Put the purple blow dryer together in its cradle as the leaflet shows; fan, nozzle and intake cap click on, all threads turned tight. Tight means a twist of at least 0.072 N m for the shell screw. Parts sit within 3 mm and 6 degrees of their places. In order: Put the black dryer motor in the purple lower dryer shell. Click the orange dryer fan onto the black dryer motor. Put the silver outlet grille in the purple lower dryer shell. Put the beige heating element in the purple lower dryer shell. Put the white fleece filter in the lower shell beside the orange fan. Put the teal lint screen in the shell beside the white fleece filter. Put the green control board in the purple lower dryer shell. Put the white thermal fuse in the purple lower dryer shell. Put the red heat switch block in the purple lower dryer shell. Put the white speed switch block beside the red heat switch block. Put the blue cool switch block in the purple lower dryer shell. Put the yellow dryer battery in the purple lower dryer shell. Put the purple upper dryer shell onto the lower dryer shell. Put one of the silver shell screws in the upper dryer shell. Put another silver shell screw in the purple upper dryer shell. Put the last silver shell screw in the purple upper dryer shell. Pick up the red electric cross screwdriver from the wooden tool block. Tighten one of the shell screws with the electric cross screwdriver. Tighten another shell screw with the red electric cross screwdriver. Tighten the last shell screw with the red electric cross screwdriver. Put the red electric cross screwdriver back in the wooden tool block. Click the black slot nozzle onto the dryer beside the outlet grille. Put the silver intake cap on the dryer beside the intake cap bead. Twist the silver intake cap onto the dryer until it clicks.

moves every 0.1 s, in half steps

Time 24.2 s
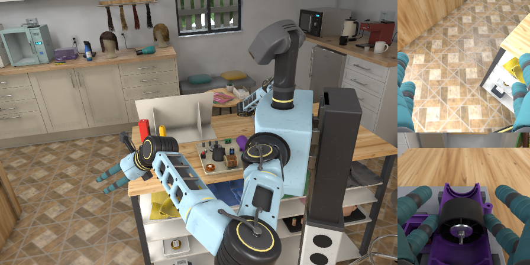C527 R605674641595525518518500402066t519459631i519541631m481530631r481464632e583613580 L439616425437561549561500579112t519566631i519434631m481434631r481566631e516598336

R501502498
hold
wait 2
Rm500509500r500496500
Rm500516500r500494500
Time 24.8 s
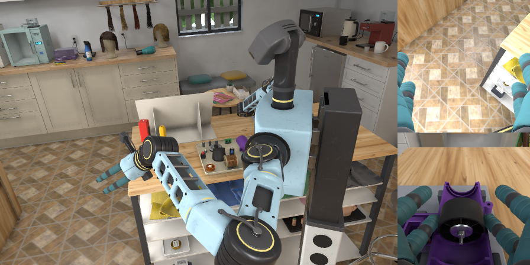C527 R605675641595525518519500402066t519459631i519541631m481531631r481464632e583613580 L439616425437561549561500579112t519566631i519434631m481434631r481566631e516598336

Rm500518500r500492500
Rm500511500r500492500
Rm500499500r500495500
Rm500494500r500499500
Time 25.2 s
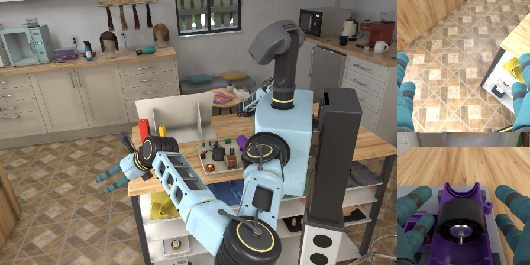C527 R605674641595525518519500402066t519459631i519541631m481545632r481456632e583613580 L439616425437561549561500579112t519566631i519434631m481434631r481566631e516598336

Rr500505500
Rm500496500r500510499
Rr500513499
Rr500513499
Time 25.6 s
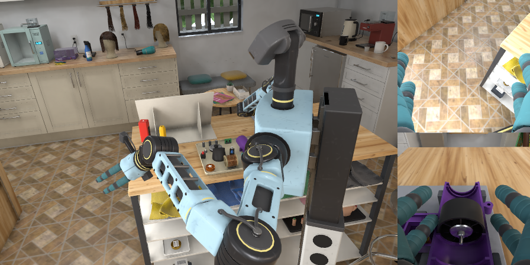C527 R604675641595525518519500402066t519459631i519541631m481540632r481463631e583613580 L439616425437561549561500579112t519566631i519434631m481434631r481566631e516598336

Rr500505500
Rr500501501
Rr500497501
Rr500494501
Rr500492500
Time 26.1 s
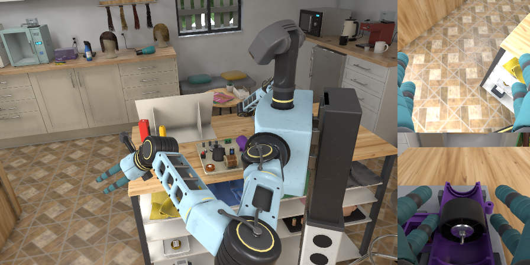C527 R604674641595525518519500402066t519459631i519541631m481539632r481463632e583613580 L439616425437561549561500579112t519566631i519434631m481434631r481566631e516598335

Rr500491499
R501492498
R501482498r500498499
R502464497r500503500
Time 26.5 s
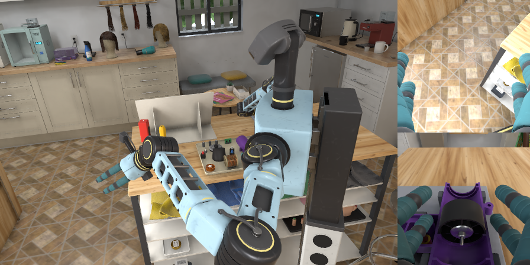C527 R604674641595525518519500402066t519459631i519541631m481539632r481455631e584612580 L439616425437561549561500579112t519566631i519434631m481434631r481566631e516598336

R504448498500502500500r500505500
R504448498m500500499
R504462498
Rm500501500
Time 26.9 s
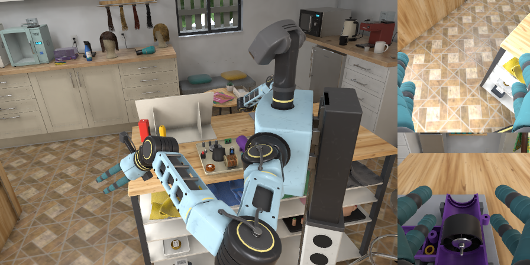C527 R605666641595525517518500402066t519459631i519541631m481539631r481459631e588609580 L439616425437561549561500579112t519566631i519434631m481434631r481566631e516598335

Rm500501500
hold
hold
Rt500499500i500502500m500502500r500499500
Rt500492501i500508501m500508501r500493501
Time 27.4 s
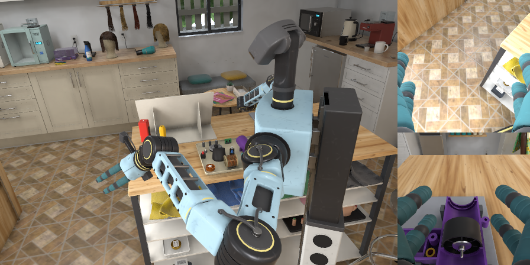C527 R605666641595525517518500402067t519458631i519542631m481541631r481459631e588608580 L439616425437561549561500579112t519566631i519434631m481434631r481566631e516598336

Rt500484501i500516501m500517501r500484501
Rt500481500i500521500m500522500r500478500
Rt500483499i500518499m500519499r500481499
hold
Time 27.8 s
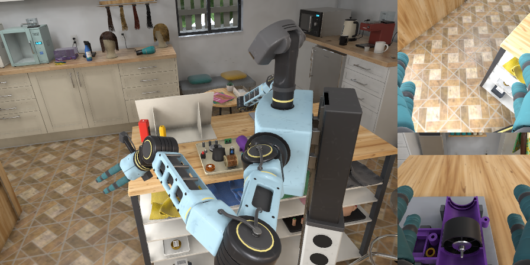C527 R605666641595525517518500402110t519437632i519563632m481563632r481437632e588608580 L439616425437561549561500579112t519566631i519434631m481434631r481566631e516598336

hold
hold
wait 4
Re495498504
hold
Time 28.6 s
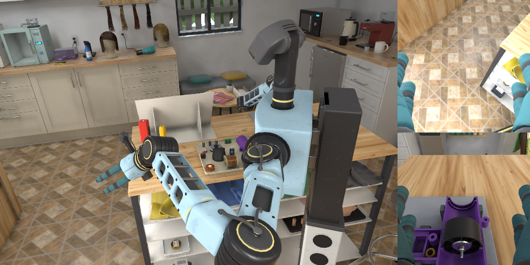C527 R605666641595525517518500402112t519434631i519566631m481566631r481434631e588608580 L439616425437561549561500579112t519566631i519434631m481434631r481566631e516598336

Re495496504
Re495496504
Re495496504
Re495496504
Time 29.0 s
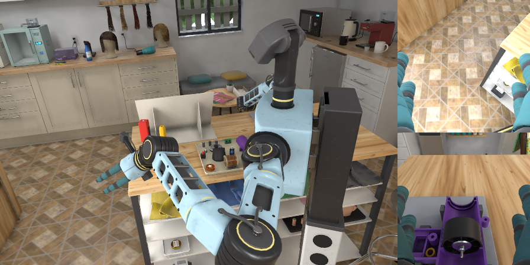C527 R605666641595525517518500402112t519434631i519566631m481566631r481434631e587608580 L439616425437561549561500579112t519566631i519434631m481434631r481566631e516597335

hold
hold
hold
hold
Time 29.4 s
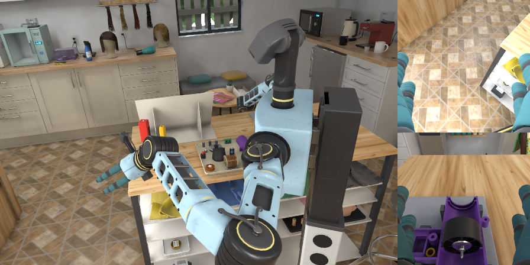C527 R605666641595525517518500402112t519434631i519566631m481566631r481434631e587607580 L439616425437561549561500579112t519566631i519434631m481434631r481566631e516597335

hold
R528474534t500509500i500491500m500490500r500509500
R551448567500498500500t500512500i500488500m500488500r500512500
R557426579493490500500t500511500i500489500m500489500r500511500
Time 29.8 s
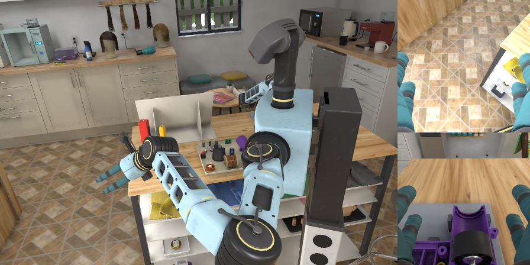C527 R609661647595525517518499402097t519444631i519557632m481557631r481443632e587607580 L439616425437561549561500579112t519566631i519434631m481434631r481566631e516597335

R539422559481480499500t500511499i500490499m500489499r500510499
R494438505467466499500t500511499i500490499m500489499r500510499
R448458449456456496500t500511494i500489497m500489495r500511497
R412474410451448497500t500514486i500488489m500487488r500512489
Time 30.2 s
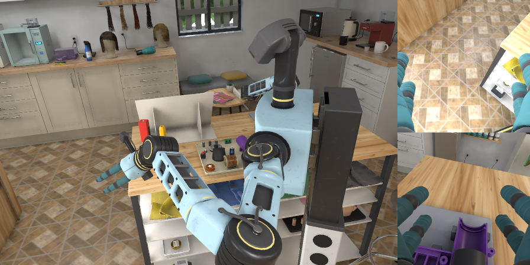C527 R607653648591529529535481408070t519458628i519545630m481544629r481455630e596604578 L439616425437561549561500579112t519566631i519434631m481434631r481566631e516597335

R397482389449446496500t500516483i500484484m500483483r500516484
R393492384446444497500t500513486i500485484m500486485r500515484e550472477 Le502500501
R391500383445446496500t500509491i500488488m500490489r500511488e525468485
R391512383443446494500t500503497i500491492m500492493r500508492e509472494
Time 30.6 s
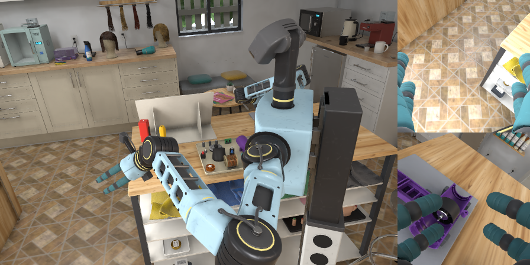C527 R589652631580539546560457433037t519474611i519527613m481527612r481472613e607600573 L439616424437561549561500579112t519566631i519434631m481434631r481566631e516597335

R391520383443446494500t500502498i500498497m500498497r500503497e500488500
R391526383442446496500t500503499i500499498m500498498r500502498
R391530383443446497500i500498498m500498498r500502498
R393530384443448497500t500502499m500498499
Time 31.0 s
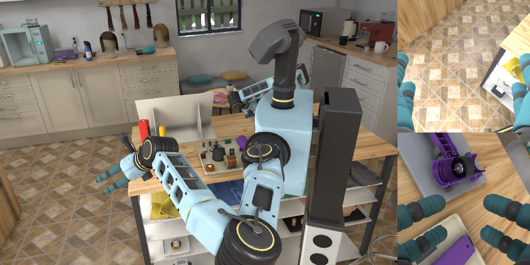C527 R571657613565553554574440470032t519477610i519525610m481524609r481475610e606598574 L439616424437561549561500579112t519566631i519434631m481434631r481566631e516597336

R393528384443446497500t500503498i500494497m500494497r500506497
R393526384442446496500t500500499i500499500m500499500r500501500
R390522385442446496500t500499500
R390520385442446496500
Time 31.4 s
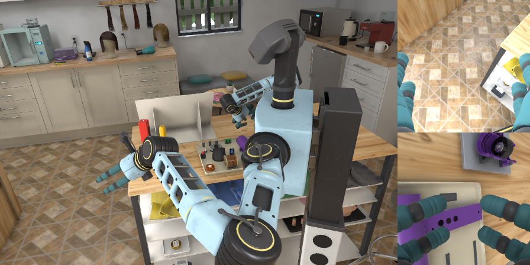C527 R553661595550568553575435512029t519477609i519523609m481522609r481477609e599601577 L439616424437561549561500579112t519566631i519434631m481434631r481566631e516597336

R390516385441446498500i500501500
R390514385441444498500
R391512388442444499500e414516518
R391514388442444499500e408512514
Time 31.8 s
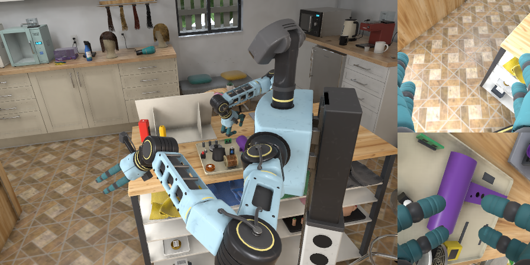C527 R535664576537583542564444553030t519477609i519523609m481523609r481477609e586604580 L439616424437561549561500579112t519566631i519434631m481434631r481566631e516597335

R391518388442446499500
R391524388441446498500
R391530388441446498500
R388538388442444499500
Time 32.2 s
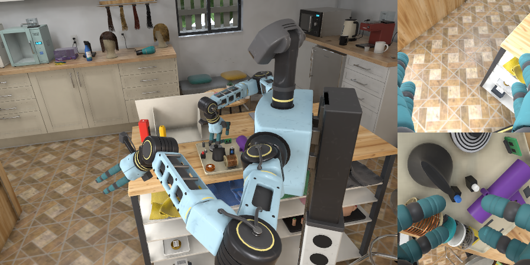C527 R517669559529593524542465584030t519477609i519523609m481523609r481477609e570606581 L439616424437561549561500579112t519566631i519434631m481434631r481566631e516597335

R389544389442444499500
R391550390444446500500
R401552397446450501500
R427560423460464501500
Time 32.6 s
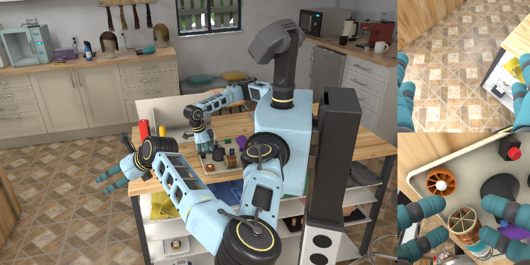C527 R500677542527596504515492599030t519477609i519523609m481523609r481477609e553612577 L439616424437561549561500579112t519566631i519434631m481434631r481566631e516597335

R457562453474478502500
R482548477
hold
hold
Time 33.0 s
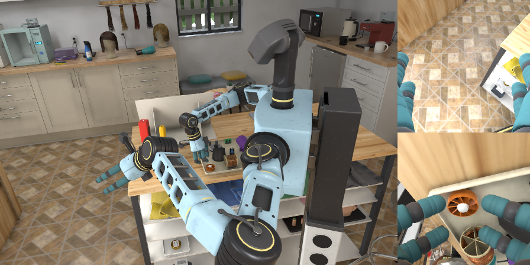C527 R496684537527596498508500600030t519477609i519523609m481523609r481477609e547616574 L439616424437561549561500579112t519566631i519434631m481434631r481566631e516597335

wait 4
R502500501
hold
R503500502
hold
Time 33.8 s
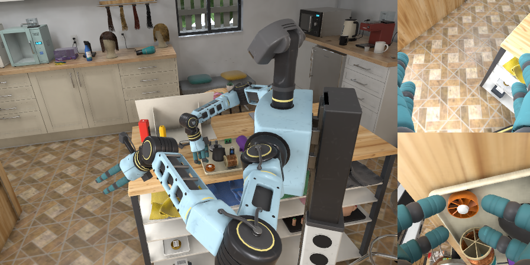C527 R496684537526597498508500600030t519477609i519523609m481523609r481477609e547616574 L439616424437561549561500579112t519566631i519434631m481434631r481566631e516597335

hold
hold
Rm500495504r500505504
hold
Rm500494503r500506503
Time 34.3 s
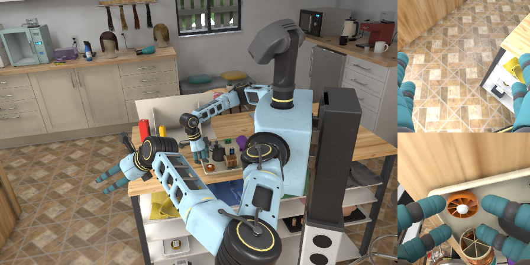C527 R496684538526597498508500600030t519477609i519523609m481519612r481480613e548616575 L439616424437561549561500579112t519566631i519434631m481434631r481566631e516597335

Rm500494503r500506503
Rm500494503r500506503
Rm500497503r500504503
Rm500500504r500500504
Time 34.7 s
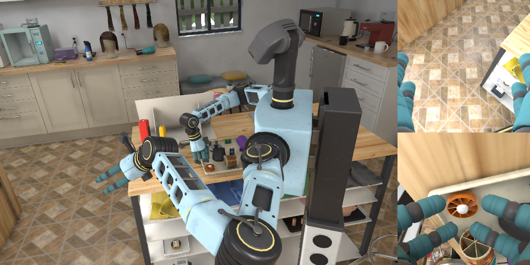C527 R496684538526597498508500600030t519477609i519523609m481514616r481486616e548616575 L439616424437561549561500579112t519566631i519434631m481434631r481566631e516597335

Rm500502504r500498504
Rm500503504r500497504
Rm500504504r500496504
Rm500504504r500496504
Rm500504504r500496504
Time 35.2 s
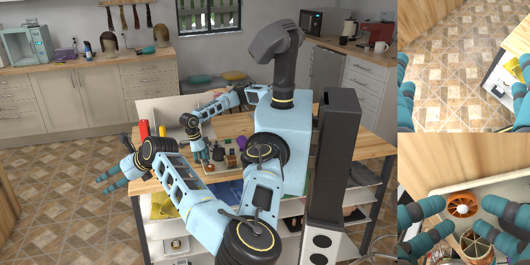C527 R496684538526597498508500600030t519477609i519523609m481518621r481482621e548616575 L439616424437561549561500579112t519566631i519434631m481434631r481566631e516597335

Rm500504504r500496504
Rm500505504r500495504
Rm500505503r500495503
Rm500505503r500494503
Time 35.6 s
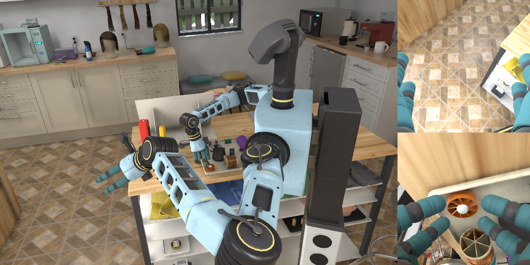C527 R496684538526597498508500600030t519477609i519523609m481524626r481475626e548616575 L439616424437561549561500579112t519566631i519434631m481434631r481566631e516597335

Rm500505503r500494503
Rm500505503r500495503
Rm500505503r500495503
Rm500505502r500495502
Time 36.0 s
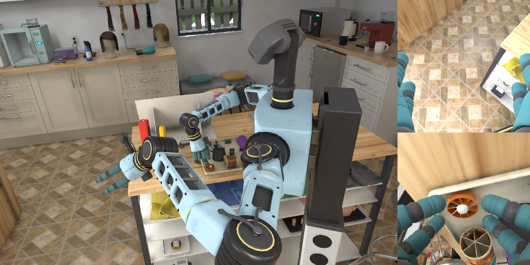C527 R496684538526597498508500600030t519477609i519523609m481530630r481469630e548616575 L439616424437561549561500579112t519566631i519434631m481434631r481566631e516597335

Rm500505502
Rm500503501
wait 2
R501510498499500502500
R499522497
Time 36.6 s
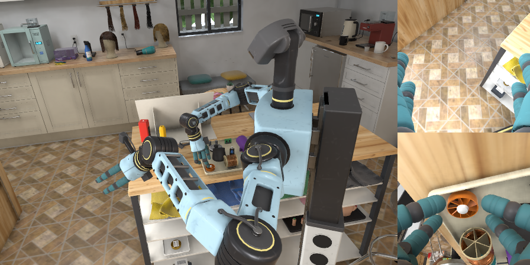C527 R496685537526597498508500600030t519477609i519523609m481534631r481467631e548616575 L439616424437561549561500579112t519566631i519434631m481434631r481566631e516597335

R499532497
R501532498501500503500
R503528499
R503520499
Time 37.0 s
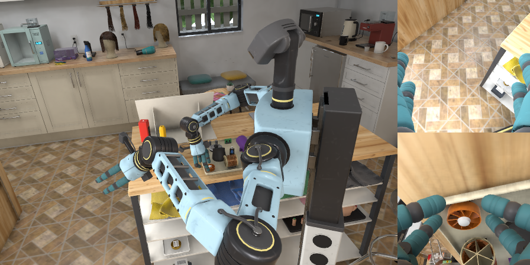C527 R496690537525597498508500600030t519477609i519523609m481534631r481466631e547618574 L439616424437561549561500579112t519566631i519434631m481434631r481566631e516597335

Re494496498
hold
R502500501
hold
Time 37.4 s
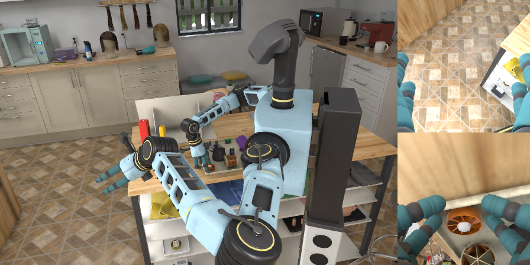C527 R496691537525597498508500600030t519477609i519523609m481534631r481466631e547617574 L439616424437561549561500579112t519566631i519434631m481434631r481566631e516597335

hold
Rm500492500r500508500
Rm500489500r500511500
hold
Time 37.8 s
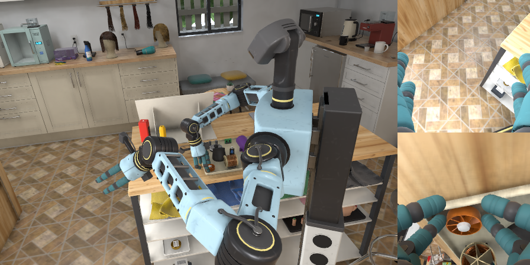C527 R496691537525597498508500600030t519477609i519523609m481528631r481473631e547617574 L439616424437561549561500579112t519566631i519434631m481434631r481566631e516597335

Rm500493500r500506500
Rm500490499r500510500
Rm500488499r500511500
Rr500513499
Rr500515497
Rm500488498r500517495
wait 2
